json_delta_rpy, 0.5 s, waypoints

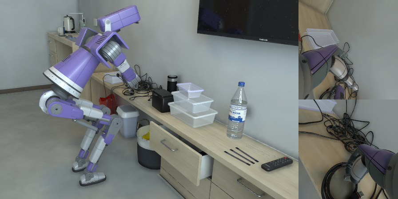R 495 263 487, 2 0 -100, 90 44 2, 0, tips 17 29 106, 20 45 106, 6 43 68, -10 41 60. L 440 399 776, 78 -59 -23, -48 -79 38, 96, tips 15 12 123, 21 -106 124, 4 -106 125, -13 -107 122. Camera -477 -1629 1145, 49 81 -32, 86 -51 2

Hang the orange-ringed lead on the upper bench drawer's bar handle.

{"right": {"position": {"x": -12.4, "y": -5.8, "z": 45.2}, "rotation": {"roll": 0.0, "pitch": 0.3, "yaw": -0.1}, "thumb": {"thumb_x": 0.5, "thumb_y": 3.1, "thumb_z": -1.9}, "index": {"index_x": 0.3, "index_y": -3.4, "index_z": -2.0}, "middle": {"middle_x": 0.0, "middle_y": 1.1, "middle_z": -4.9}, "ring": {"ring_x": 0.0, "ring_y": 1.0, "ring_z": -3.0}}, "left": {"position": {"x": -0.1, "y": -0.2, "z": -0.5}, "rotation": {"roll": 0.0, "pitch": -0.1, "yaw": 0.2}}}
